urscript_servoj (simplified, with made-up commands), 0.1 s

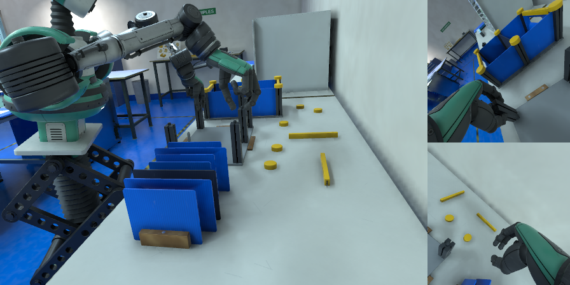R joints 105 77 -84 122 -115 80 -119, 502 -301 1009, 1 1 -100, 97 -26 1, 18, tips 15 30 124, 24 63 126, 6 64 125, -10 40 66, -22 39 60. L joints 123 36 -121 119 79 -98 147, 447 176 905, 0 0 -100, -37 -93 0, 21, tips 15 -28 124, 23 -64 125, 6 -64 125, -10 -43 56, -22 -42 51. Torso joints 218. Base. Camera 344 -993 1184, 11 93 -35, 98 -16 -10
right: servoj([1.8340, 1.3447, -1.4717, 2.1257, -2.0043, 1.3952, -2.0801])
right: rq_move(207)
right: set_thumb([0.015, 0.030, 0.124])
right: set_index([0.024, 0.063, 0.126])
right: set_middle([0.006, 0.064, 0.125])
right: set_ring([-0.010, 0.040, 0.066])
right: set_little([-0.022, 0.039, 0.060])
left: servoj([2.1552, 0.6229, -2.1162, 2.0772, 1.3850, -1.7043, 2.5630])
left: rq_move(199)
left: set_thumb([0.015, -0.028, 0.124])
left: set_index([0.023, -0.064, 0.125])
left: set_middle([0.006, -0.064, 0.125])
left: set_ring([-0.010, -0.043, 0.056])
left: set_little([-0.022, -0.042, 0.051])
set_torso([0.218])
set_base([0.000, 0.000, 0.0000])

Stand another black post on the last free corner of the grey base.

right: rq_move(206)
right: set_little([-0.021, 0.039, 0.060])
left: servoj([2.1579, 0.6252, -2.1140, 2.0772, 1.3875, -1.7053, 2.5601])
left: rq_move(236)
left: set_thumb([0.015, -0.029, 0.124])
left: set_index([0.023, -0.063, 0.125])
left: set_middle([0.006, -0.063, 0.125])
left: set_ring([-0.010, -0.044, 0.055])
left: set_little([-0.021, -0.042, 0.051])
set_base([0.000, 0.000, 0.0001])
